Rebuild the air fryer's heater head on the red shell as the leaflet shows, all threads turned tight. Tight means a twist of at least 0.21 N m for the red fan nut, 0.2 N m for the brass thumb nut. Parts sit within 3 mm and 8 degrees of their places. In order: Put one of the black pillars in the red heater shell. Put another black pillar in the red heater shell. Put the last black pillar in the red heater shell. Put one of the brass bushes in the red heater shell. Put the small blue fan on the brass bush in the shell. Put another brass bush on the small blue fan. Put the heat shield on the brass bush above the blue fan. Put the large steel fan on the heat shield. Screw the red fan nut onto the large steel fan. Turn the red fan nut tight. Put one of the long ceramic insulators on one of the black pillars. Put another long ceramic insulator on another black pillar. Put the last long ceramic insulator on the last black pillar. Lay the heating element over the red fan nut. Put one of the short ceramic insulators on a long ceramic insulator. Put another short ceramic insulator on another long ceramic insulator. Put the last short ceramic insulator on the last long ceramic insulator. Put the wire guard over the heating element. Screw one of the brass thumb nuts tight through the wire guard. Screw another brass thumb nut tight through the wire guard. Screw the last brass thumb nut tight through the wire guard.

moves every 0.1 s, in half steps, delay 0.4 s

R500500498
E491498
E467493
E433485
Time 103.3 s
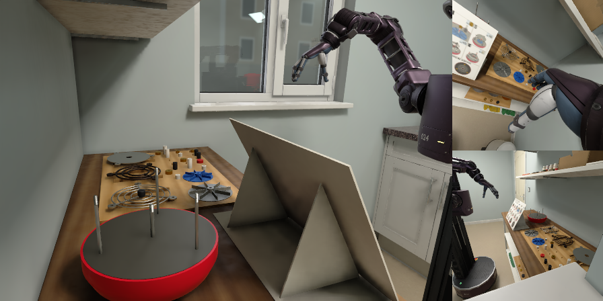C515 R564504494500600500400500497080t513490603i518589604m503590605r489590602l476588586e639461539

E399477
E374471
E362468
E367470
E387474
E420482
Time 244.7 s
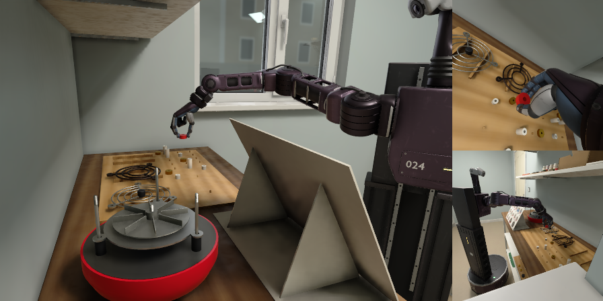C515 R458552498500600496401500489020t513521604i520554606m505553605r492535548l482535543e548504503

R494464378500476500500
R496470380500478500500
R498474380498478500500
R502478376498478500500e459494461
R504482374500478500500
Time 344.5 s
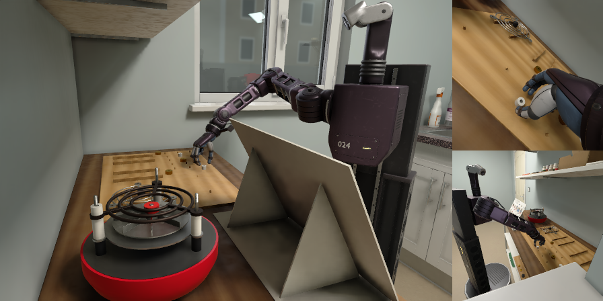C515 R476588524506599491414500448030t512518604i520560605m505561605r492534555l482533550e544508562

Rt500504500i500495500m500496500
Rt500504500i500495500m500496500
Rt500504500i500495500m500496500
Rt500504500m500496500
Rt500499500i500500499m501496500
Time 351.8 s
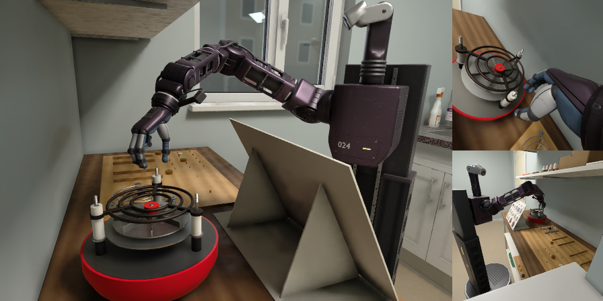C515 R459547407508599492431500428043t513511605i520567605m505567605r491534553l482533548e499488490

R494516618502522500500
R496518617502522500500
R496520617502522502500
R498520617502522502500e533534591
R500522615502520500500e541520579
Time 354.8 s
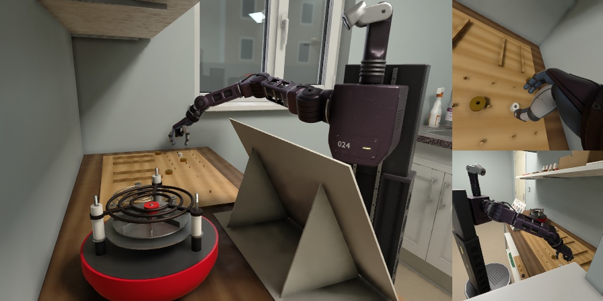C515 R445578567499599490401500513043t513511605i520567605m505567605r491534555l482533550e532513558

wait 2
R503516495t500505500i500495500m500495500
R505534495
R503546495498500500500t500505500i500495500m500495500
R504546497t500505500i500495500m500495500
R502538498t500504500i500495500m500495500
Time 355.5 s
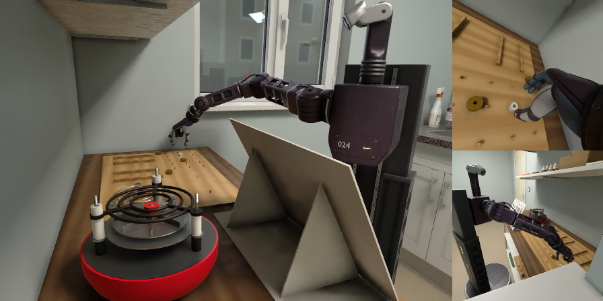C515 R446579567499599490401500514041t513512605i520566605m505566605r491534555l482533550e532513558

R502528498t500505500i500495500m500495500
R502514498t500505500i500495500m500495500
Rt500505500i500495500m500495500
Rt500505500i500495500m500495500
Rt500505500i500495500m500495500
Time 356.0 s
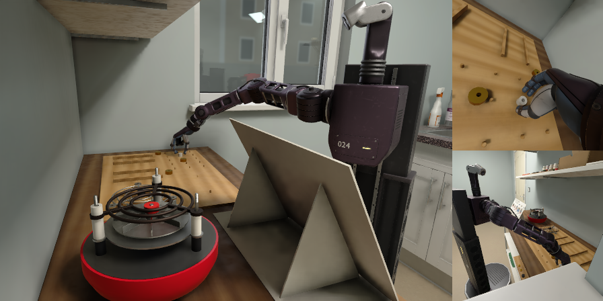C515 R446589567499599489401500514025t513519605i520557605m505558605r491534555l482533550e530519558

Rt500505500i500495500m500495500
Rt500502500i500495500m500495500
Rt500505498i499498499m500499499
R501490496t501511496i499497498m500497498r500500498l501500499
R501478496t501517494i498495497m499495496l501500498
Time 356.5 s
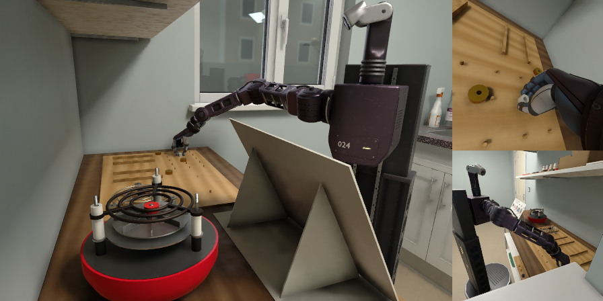C515 R446590567499599489401500514013t513525605i520551606m505551605r491534555l482533550e530519558

R500462492i499493498m499493497r500500497
R500452482t501514496l501500498
R502448451500496500500r500500498l501500498
R502450422502494500500i498492497r500500498
R501454400500494500500r500500498l500500498e491428475
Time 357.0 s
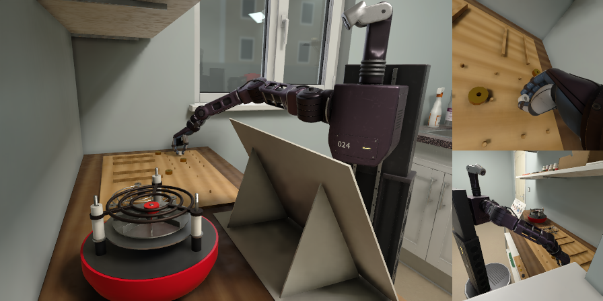C515 R446586567499599489401500514010t513528604i520550605m505550605r492534553l482533548e531517558

R501460389500494500500e480426465
R501460387i499493497r500500498l500500498e480432461
R501458387500496500500e481438459
R504452393500496500500e483442459
R506450392500494500500t500513496r500501498l500501499
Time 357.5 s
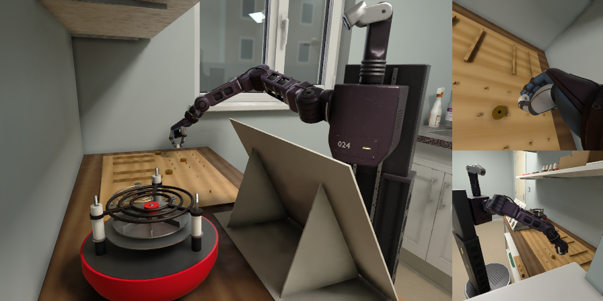C515 R446574549499599490401500510009t513528604i520550605m504550605r492534550l482533545e530501554

R507444396
R509444398498496500500
R511440398498494500500
R516440399498494500500
R518440400498494500500
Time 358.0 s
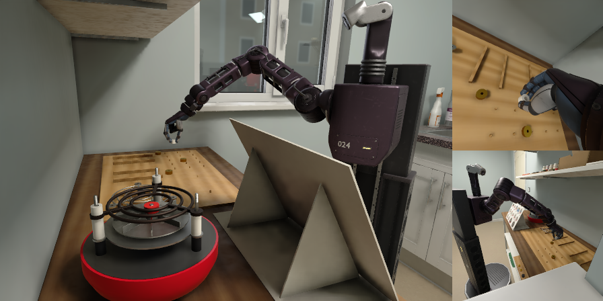C515 R447563523499600491400500506009t513528604i520549605m504550605r492534548l482534544e526486543

R521442404500492500500e500470469
R520456420500492498500e499476474
R518470439500492498500
R511486465
R505494485498498500500
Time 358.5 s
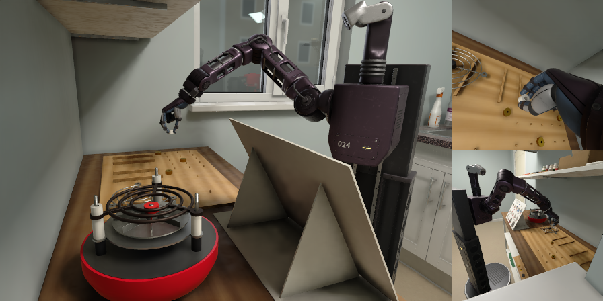C515 R450548499499600490400500501009t513528604i520549605m504550605r492534548l482534543e526478536

hold
hold
hold
hold
R502500500
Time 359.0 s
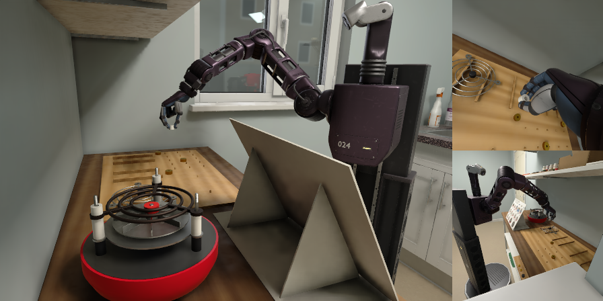C515 R452545491500599490400500498009t513528604i520549605m504550605r492534548l482534543e526475533

R502500502
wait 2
Rt501513495m500492496r500501499l500501499
hold
B500501501
B503505510
B509513527
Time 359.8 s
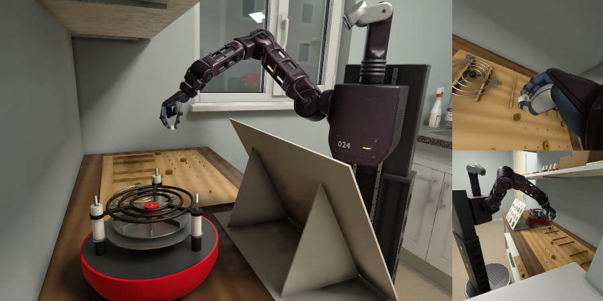C515 R452545491500599489400500498009t513528604i520549605m504550605r492534548l482534543e526475533

B515522546
B518528559
B519531565
B519530562
B516525552
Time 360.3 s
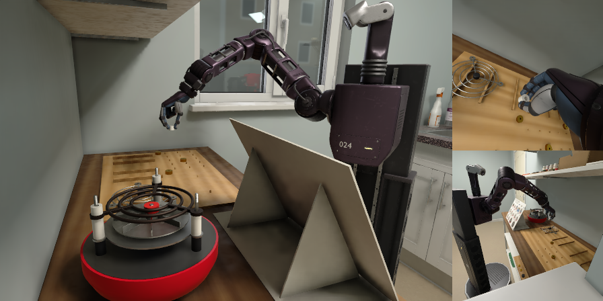C515 R453545482501599489400500493009t513528604i520549605m504550605r492535547l482535542e525475522

B511517536
B505508518
B506505514
B511509526
B520517545
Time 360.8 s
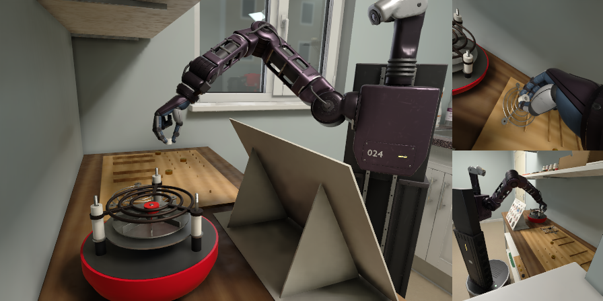C515 R462545432503599490404500473009t513528604i520549605m504550605r492535547l482535542e523475490

B525523559
B528525565
B526524561
B522519551
B515513534
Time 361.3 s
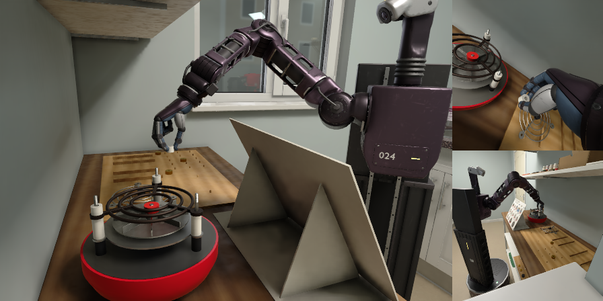C515 R470545404504599490408500461009t513528604i520549605m504550605r492535547l482535542e523475470

B506505515
hold
hold
hold
hold
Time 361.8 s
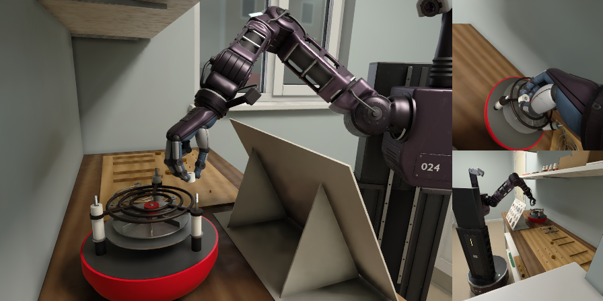C515 R485545369506599492415500447009t513528604i520549605m504550605r492535547l482535542e527475443

hold
hold
hold
hold
hold
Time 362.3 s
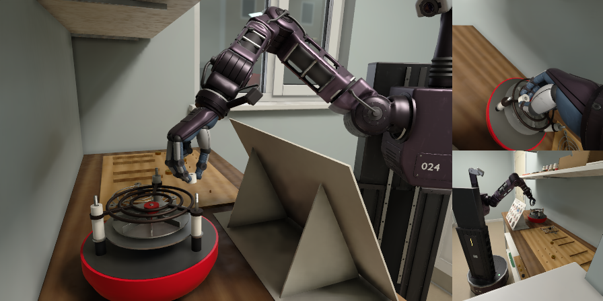C515 R484545370506599491415500447009t513528604i520549605m504550605r492535547l482535542e527475444

R505500497
R513504487503500503500e492506491
R520510477506500506500e487510483
R519514475508500509500e486508478
R513516481506500506500e491506478
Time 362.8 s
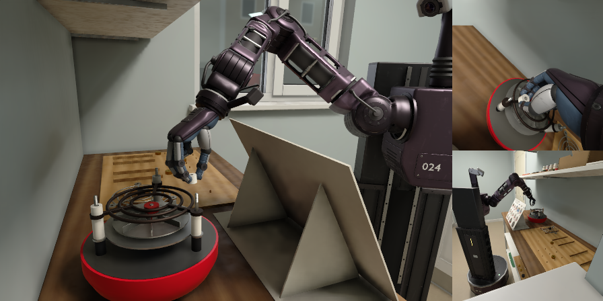C515 R485545370506599491415500447009t513528604i520549605m504550605r492535547l482535542e527475444

R503514491
R499512497
R498512499
R502516501
R504528499
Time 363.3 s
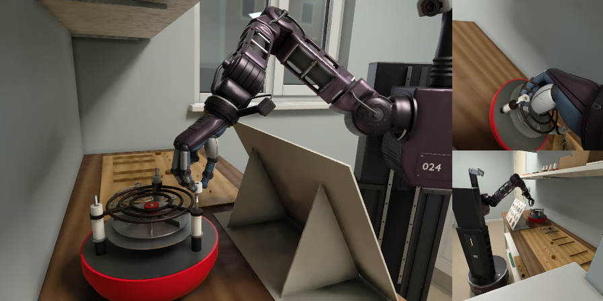C515 R487548366501600496415499447009t513528604i520549605m504550605r492535547l482535542e525477439

R504538499
R504534499
R503522499
hold
hold
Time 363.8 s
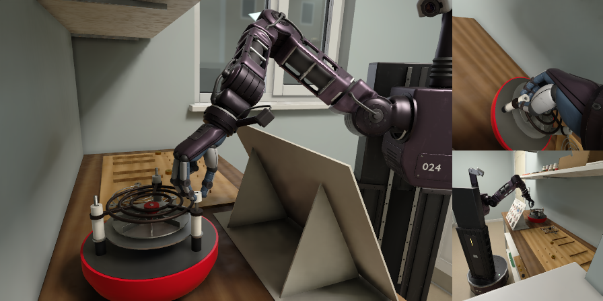C515 R487553366501600496415499447009t513528604i520549605m504550605r492535547l482535542e523479438

R503502499
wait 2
Rt500507498i499497499m500496498
R502500501t500501500i500500501m500499500
R502498501t500498500i500502500m500502500
R502496501t500496500i500504500m500504500
R499486502t500490500i501511500m500512500r500500501l500500501
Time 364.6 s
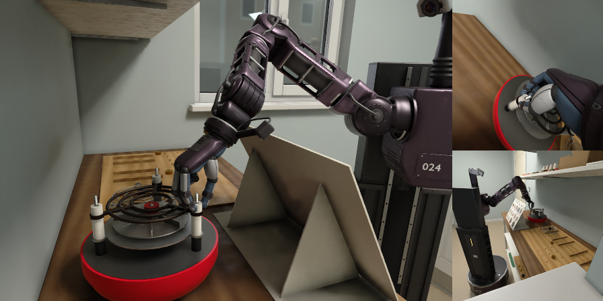C515 R487556366501600496415499447009t513527604i520549605m504550605r492535547l482535542e521481438

R495472509t500484500i500518500m500518500r500499503l500498504
R484450522t500488500i499514500m501513500r500499506l500499503
R470436538500502500500l501499505
R450436559
R438450578502502501500r500500502l500499503
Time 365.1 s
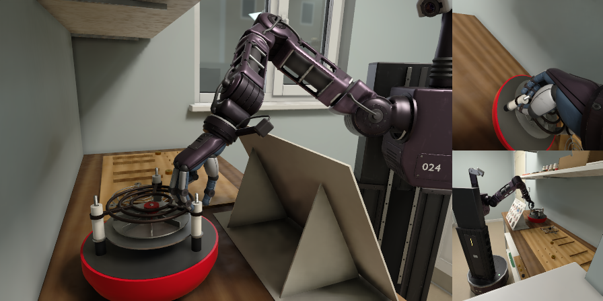C515 R486554367501600496415499447031t513517604i521561605m504562605r492535548l482534544e523479439

R429472590502502501500
R430488595r500500502l500500501
R433504598504502501500
R437514599
R440524602503504503500
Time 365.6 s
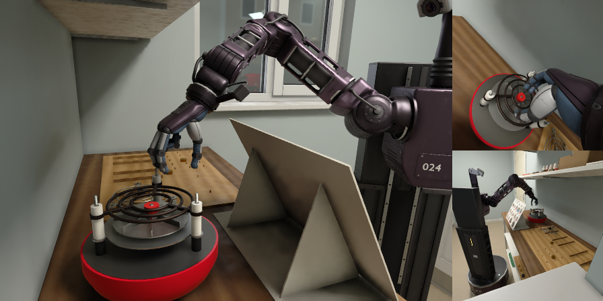C515 R474541382501600496414499449045t512510604i520568605m505568605r492534554l482533549e527479452

R443532601
R445538600502504501500
R448542598
R448550597504502501500
R452554593504502501500
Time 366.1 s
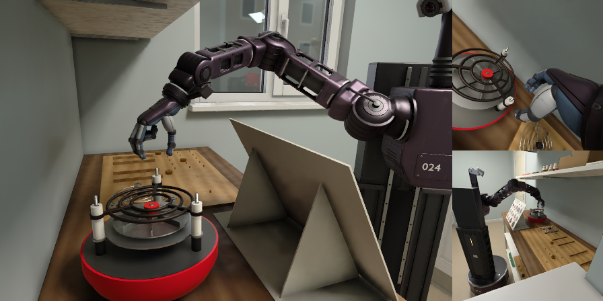C515 R458545407500600497413499450045t512510604i520568605m505568605r492534555l482533550e527488465

R455560595504504501500
R458564592504504501500
R460572586
R466578571504502501500
R476572551
